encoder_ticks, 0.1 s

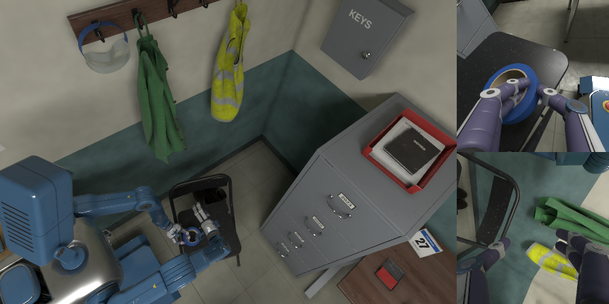R joints 134 9 101 -99 65 9, 591 -58 971, 22 92 -33, -35 39 85, 74, tips 0 -46 146, 12 45 147, -12 45 147. L joints 80 -16 79 -48 42 69, 484 -42 534, 29 -64 -71, -96 -19 -22, 9, tips 0 12 145, 12 -12 146, -12 -14 147. Torso joints 646. Camera 337 -411 2255, 38 36 -85, 79 -60 9
3571,2155,3192,923,2788,2153,74,0,-46,146,12,45,147,-12,45,147,2956,1864,2943,1501,2529,2838,9,0,12,145,12,-12,146,-12,-14,147,646

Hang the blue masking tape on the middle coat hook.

3563,2154,3192,927,2788,2143,74,0,-46,146,12,45,147,-12,46,147,2944,1866,2930,1498,2527,2836,0,0,-9,134,12,5,139,-12,3,139,672
